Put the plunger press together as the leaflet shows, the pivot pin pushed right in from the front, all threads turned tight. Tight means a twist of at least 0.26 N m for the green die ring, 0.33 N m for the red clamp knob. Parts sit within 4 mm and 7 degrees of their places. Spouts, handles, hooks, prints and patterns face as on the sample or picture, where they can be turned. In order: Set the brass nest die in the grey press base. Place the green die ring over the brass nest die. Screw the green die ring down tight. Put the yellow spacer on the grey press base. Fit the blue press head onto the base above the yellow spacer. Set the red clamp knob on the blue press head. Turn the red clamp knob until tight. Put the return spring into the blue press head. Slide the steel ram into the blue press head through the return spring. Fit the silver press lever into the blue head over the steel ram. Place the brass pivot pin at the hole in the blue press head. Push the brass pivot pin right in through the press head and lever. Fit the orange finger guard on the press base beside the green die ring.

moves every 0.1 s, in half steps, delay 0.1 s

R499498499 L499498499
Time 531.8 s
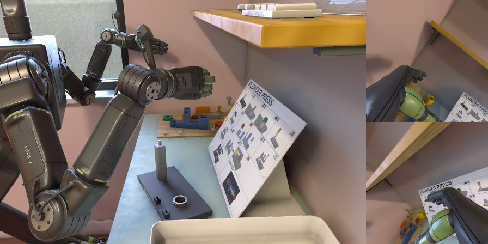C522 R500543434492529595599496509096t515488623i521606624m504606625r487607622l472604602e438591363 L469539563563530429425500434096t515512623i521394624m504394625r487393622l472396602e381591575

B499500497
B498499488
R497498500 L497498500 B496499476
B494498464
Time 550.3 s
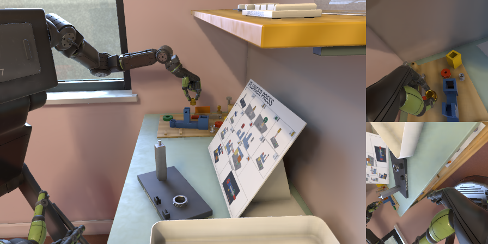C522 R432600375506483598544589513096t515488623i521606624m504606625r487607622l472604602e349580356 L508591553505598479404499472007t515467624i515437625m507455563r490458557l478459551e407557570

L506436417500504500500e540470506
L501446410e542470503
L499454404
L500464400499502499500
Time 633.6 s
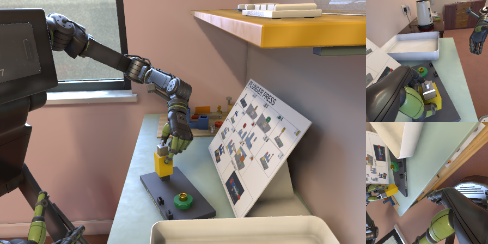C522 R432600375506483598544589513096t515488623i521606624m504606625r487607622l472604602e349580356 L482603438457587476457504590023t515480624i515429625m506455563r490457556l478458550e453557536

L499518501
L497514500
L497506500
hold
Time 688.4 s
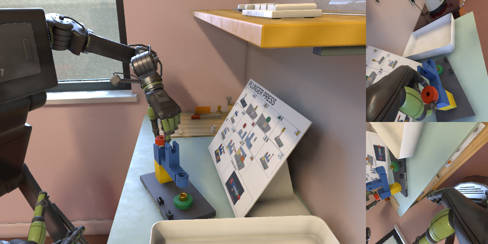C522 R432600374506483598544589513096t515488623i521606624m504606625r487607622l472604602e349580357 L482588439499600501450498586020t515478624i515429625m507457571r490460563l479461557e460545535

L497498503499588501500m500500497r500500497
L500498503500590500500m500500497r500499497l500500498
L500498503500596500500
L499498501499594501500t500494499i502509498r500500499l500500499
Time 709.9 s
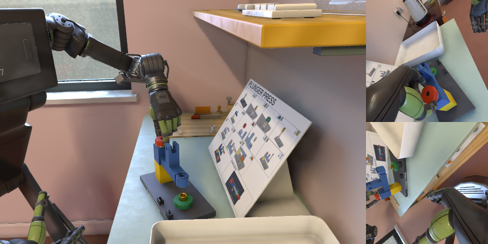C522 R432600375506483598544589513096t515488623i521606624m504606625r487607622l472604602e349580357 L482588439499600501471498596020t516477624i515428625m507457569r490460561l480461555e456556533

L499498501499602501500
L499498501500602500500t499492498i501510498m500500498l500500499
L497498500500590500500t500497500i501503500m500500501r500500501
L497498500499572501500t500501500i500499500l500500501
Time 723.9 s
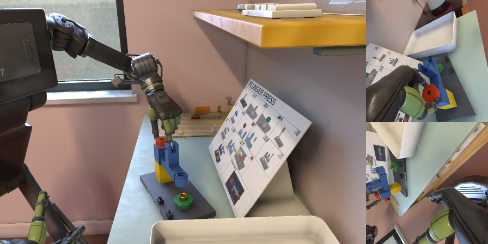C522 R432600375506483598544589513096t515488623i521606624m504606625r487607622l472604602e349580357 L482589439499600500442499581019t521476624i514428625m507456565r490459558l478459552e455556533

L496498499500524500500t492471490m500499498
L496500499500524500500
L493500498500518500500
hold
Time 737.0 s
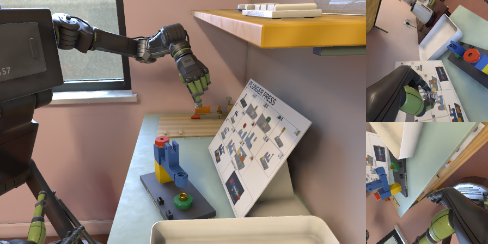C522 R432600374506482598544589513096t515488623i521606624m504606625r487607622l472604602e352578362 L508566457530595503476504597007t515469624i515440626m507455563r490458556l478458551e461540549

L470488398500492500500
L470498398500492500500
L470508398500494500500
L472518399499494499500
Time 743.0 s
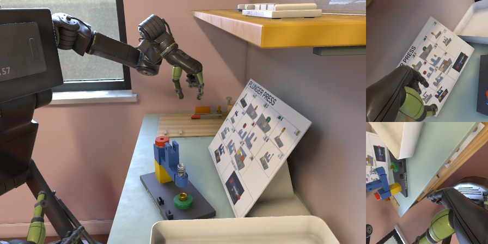C522 R432600374506482598544589513096t515488623i521606624m504606625r487607622l472604602e352578362 L504563464505600507405503532027t515482625i515425626m506456574r490460566l479461560e465549534

L528502598492466500500
L528506598493464501500
L530508597492464500500
L530510597492464500500
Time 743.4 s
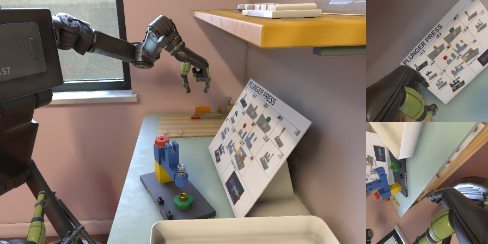C522 R432600374506482598544589513096t515488623i521606624m504606625r487607622l472604602e352578362 L510564485503600501400503506027t515482625i515425626m506456574r490460566l479461560e458546550

L530510597492464500500
L530512597492464500500
L528514595492464497500
L528514595492466497500
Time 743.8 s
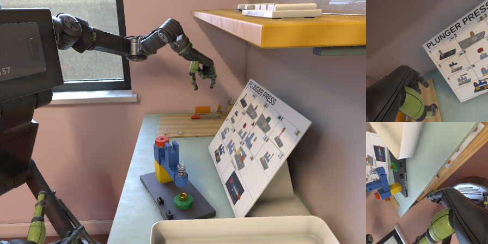C522 R432600374506483598544589513096t515488623i521606624m504606625r487607622l472604602e352578362 L517567506503600495402502479027t515482625i515425626m506456574r490460566l479461560e450540563

L528516595492466497500e470450541
L528518595492464497500e475450532
L528518592493464496500e477460525
L528518592492464494500
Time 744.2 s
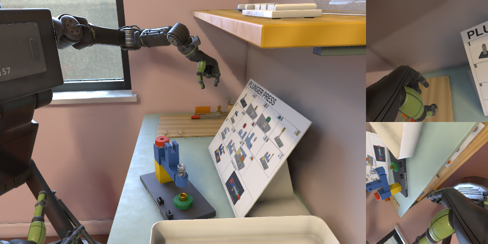C522 R432600374506483598544589513096t515488623i521606624m504606625r487607622l472604602e352578362 L524571526507599490412502453027t515482625i515425626m506456574r490460566l479461560e443530572

L530520594493464493500
L530522591494464494500
L530522591494464494500
L528524590494464491500
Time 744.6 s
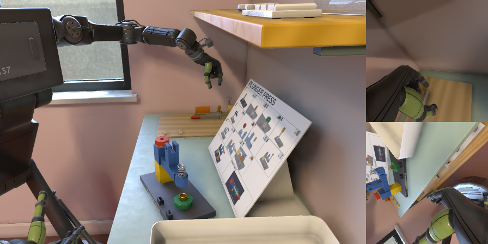C522 R432600374506483598544589513096t515488623i521606624m504606625r487607622l472604602e352578362 L532576546514598487428502431027t515482625i515425626m506456574r490460566l479461560e440524574

L528526590494464491500
L530528588496464493500
L531528587497466491500
L531532587497466491500
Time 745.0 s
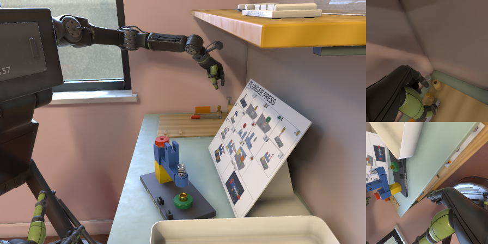C522 R432600374506483598544589513096t515488623i521606624m504606625r487607622l472604602e352578362 L539583566523597488449502414027t515482625i515425626m506456574r490460566l479461560e441530573

L533534583497464491500
L533536577497464491500
L527534560500472492500
L518528536500482494500
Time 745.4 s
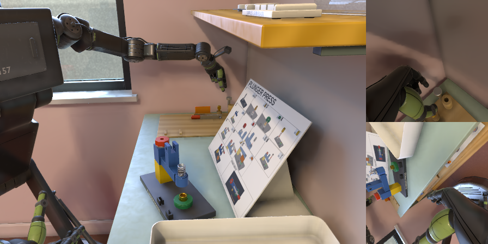C522 R432600374506483598544589513096t515488623i521606624m504606625r487607622l472604602e352578362 L547591584531595493473501404027t515482625i515425626m506456574r490460566l479461560e446541565

L511514517501490496500
L503502506
hold
hold
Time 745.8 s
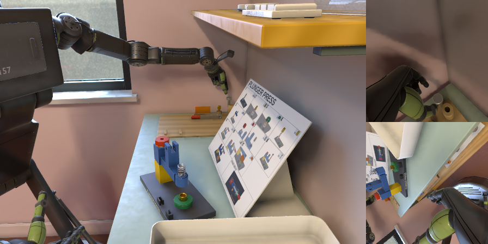C522 R432600374506483598544589513096t515488623i521606624m504606625r487607622l472604602e352578362 L549594588533594495479502402027t515482625i515425626m506456574r490460566l479461560e451544559

hold
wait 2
L497496494
hold
hold
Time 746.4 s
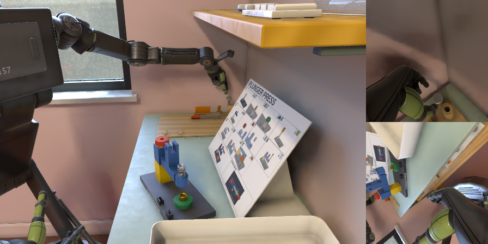C522 R432600374506483598544589513096t515488623i521606624m504606625r487607622l472604602e352578362 L549594587533594495479503402027t515482625i515425626m506456574r490460566l479461560e451544559

hold
L499506499
L503516497
L510530496
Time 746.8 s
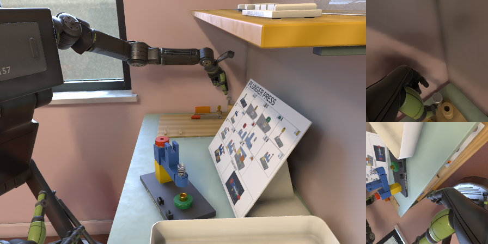C522 R432600374506483598544589513096t515488623i521606624m504606625r487607622l472604602e352578362 L549596587533594495479503402027t515482625i515425626m506456574r490460566l479461560e451545559

L513538496499500499500
L510532496
L506520497
L500508497
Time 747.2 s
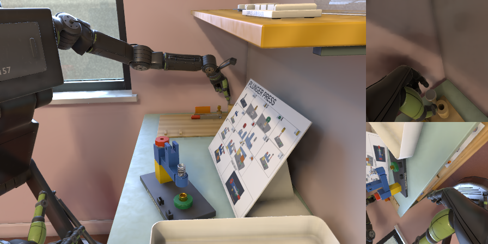C522 R432600374506483598544589513096t515488623i521606624m504606625r487607622l472604602e352578362 L552603587534594494479502402027t515482625i515425626m506456574r490460566l479461560e455547553

hold
hold
L497496500t500493500i500506500
hold
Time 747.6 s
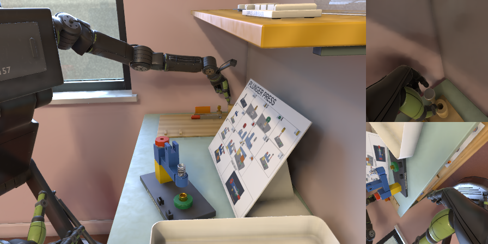C522 R432600374506483598544589513096t515488623i521606624m504606625r487607622l472604602e352578362 L553604587534594495479502402026t515482625i515425626m506456574r490460566l479461560e455548552

Lt500493500i500507500
Lt500495500i500507500
Lt500495500i500507500
Lt500495500i500507500
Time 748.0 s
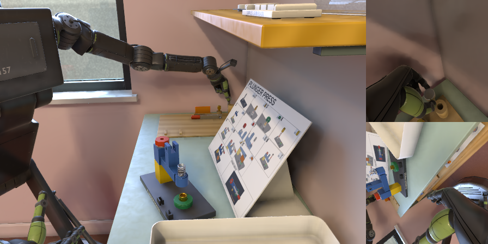C522 R432600374506483598544589513096t515488623i521606624m504606625r487607622l472604602e352578362 L553604587534594495479502402014t515474625i516433626m506456574r490460566l479461560e455548552

Lt500497499i500505499
Lt501492498i501510497m500500498r500500498l500499498
Lt501486496i502514495m500500497r500500497l500500497
Lt501484495i502514495m500500497l501500497
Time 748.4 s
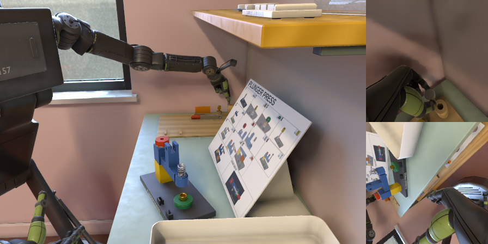C522 R432600374506483598544589513096t515488623i521606624m504606625r487607622l472604602e352578362 L553604587534594495479502402012t515473625i515436626m506456573r490459565l479461559e455548552

Lt501483495i502515495m500500497r500500497l501500497
Lm500500497r500500497
Lm500500497l500500498
Lm500500497r500500497l500500498
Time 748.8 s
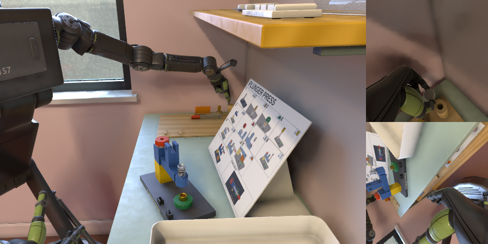C522 R432600374506483598544589513096t515488623i521606624m504606625r487607622l472604602e352578362 L553604587534594495479502402012t515472624i515436625m506456569r490460561l479461555e455548552

hold
Lm500500497r500499497l500499498
hold
Lm500500497l500499498
L497494500m500500497r499499498
hold
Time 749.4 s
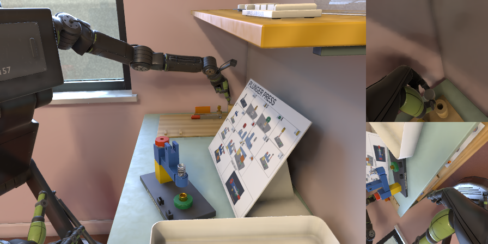C522 R432600374506483598544589513096t515488623i521606624m504606625r487607622l472604602e352578362 L553604587534594495479502402012t515472624i515436625m506456565r491459557l479460552e455548552

hold
Lm500499499r500498499l500499499
hold
L496490499
L496478499
L496464499
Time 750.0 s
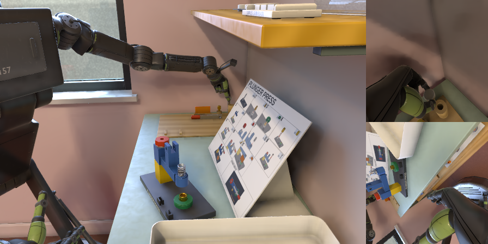C522 R432600374506483598544589513096t515488623i521606624m504606625r487607622l472604602e352578362 L553604587534594495479502402012t515472624i515436625m506455562r490457556l478458551e455548552

L497452500
L496446501
L496444499
L492448486500504500500
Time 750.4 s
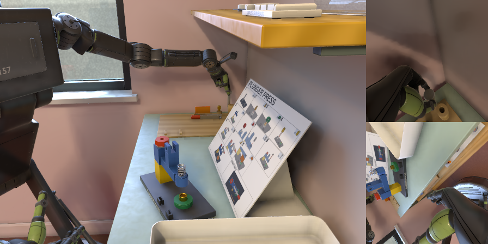C522 R432600374506483598544589513096t515488623i521606624m504606625r487607622l472604602e352578362 L553595587534594495479502402012t515472624i515436625m506455562r490457556l478458550e454545555

L485452459500510500500e477484534
L476458432500516500500e468482542
L469462410500522500500
L465468400499524501500
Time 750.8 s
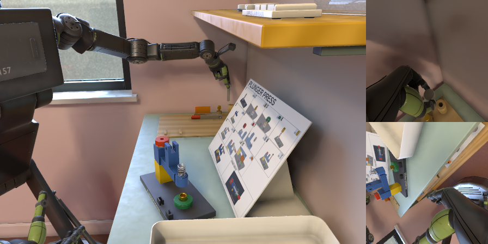C522 R432600374506483598544589513096t515488623i521606624m504606625r487607622l472604602e352578362 L550585579533594493472503404012t515472624i515436625m506455562r490457556l478458550e449541562

L465472398499524501500
L466476396499526501500
L466478396499526501500
L466480396497524500500
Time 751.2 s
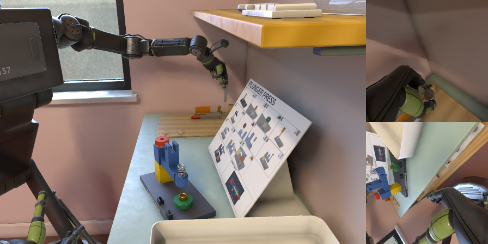C522 R432600374506483598544589513096t515488623i521606624m504606625r487607622l472604602e352578362 L543580557531594487455503411012t515472624i515436625m506455562r490457556l478458550e444538568

L466482396499524499500e500500500
L465484395500526500500e506504494
L466484396500526500500
L466484396499524501500
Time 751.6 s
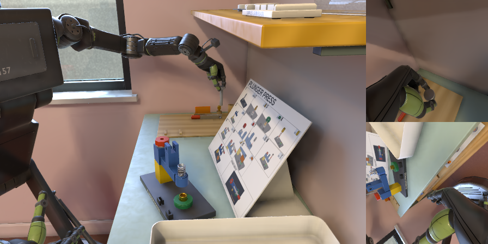C522 R432600374506483598544589513096t515488623i521606624m504606625r487607622l472604602e352578362 L536576534528594481440502420012t515472624i515436625m506455562r490457556l478458550e444538568

L466486396499524501500t500484496
L466486396499524499500
L465486398499524499500
L465486398499526501500
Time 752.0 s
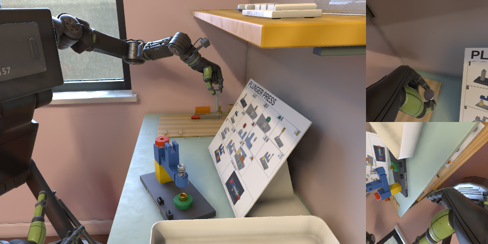C522 R432600374506483598544589513096t515488623i521606624m504606625r487607622l472604602e352578362 L529574511524594476426502433012t514472624i515436625m506455562r490457556l478458550e448545562

L466488396499526501500
L466488396500524500500e529524450
L466490396500524500500e531520445
L466490396500524500500
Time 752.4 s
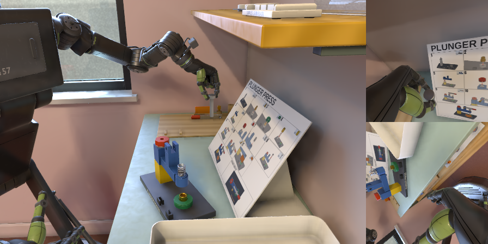C522 R432600374506483598544589513096t515488623i521606624m504606625r487607622l472604602e352578362 L521572489519594472415502447012t514472624i515436625m506455562r490457556l478458550e453551552

L466490396499524499500
L466488396499524499500
L466490399499524501500
L465490398499524501500
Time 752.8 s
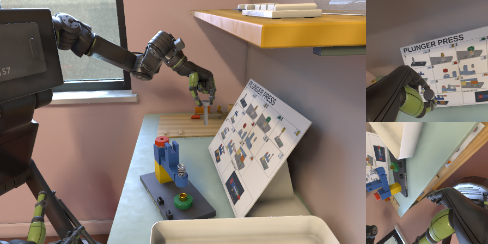C522 R432600374506482598544589513096t515488623i521606624m504606625r487607622l472604602e352578362 L514570466514594469407502464012t514472624i515436625m506455562r490457556l478458550e459556538

L466492396500524500500e521504430
L468492398499524499500
L468492398499524499500
R499498501 L465492398499526501500
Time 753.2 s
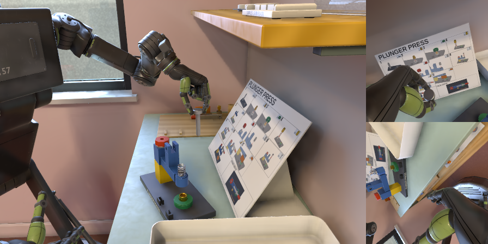C522 R432600374506482598544589513096t515488623i521606624m504606625r487607622l472604602e352578362 L507569443508594467402502481012t514472624i515436625m506455562r490457556l478458550e464557523

L466490399499526501500t503484496
L468490400499524499500
L469492402499522499500e504488427
L473496420500518500500e502488442
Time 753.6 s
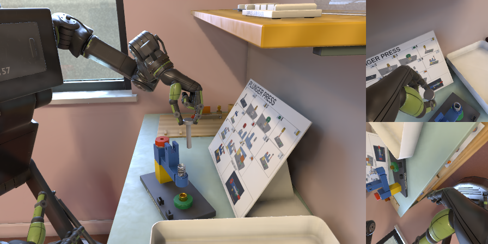C522 R432601374506482598544589513096t515488623i521606624m504606625r487607622l472604602e352578362 L500567420501594465400501500012t515472625i515436625m506455562r490457556l478458550e465557506

L482502450500512500500
L490506479497506500500
L496502496
hold
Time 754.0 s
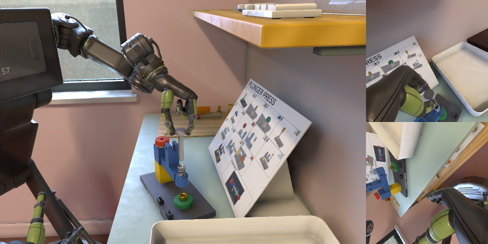C522 R432601374506482598544589513096t515488623i521606624m504606625r487607622l472604602e352578362 L496568407498594465400501510012t515472625i515436625m506455562r490457556l478458550e465556497

hold
hold
hold
hold
L501498507
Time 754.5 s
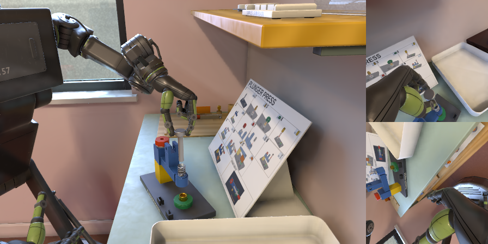C522 R432601374506482598544589513096t515488623i521606624m504606625r487607622l472604602e352578362 L496568407498594465400501510012t515472625i515436625m506455562r490457556l478458550e465556497

hold
L500498506
hold
L500498503
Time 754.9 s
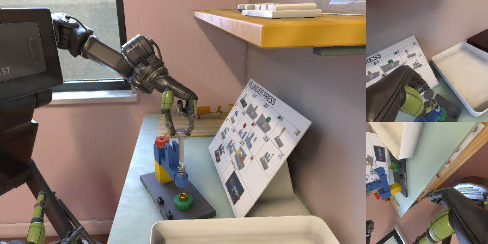C522 R432600374506482598544589513096t515488623i521606624m504606625r487607622l472604602e352578362 L496569408498594465400501510012t515472625i515436625m506455562r490457556l478458550e465556497

hold
L500500503
L497506503501500501500
L497508503
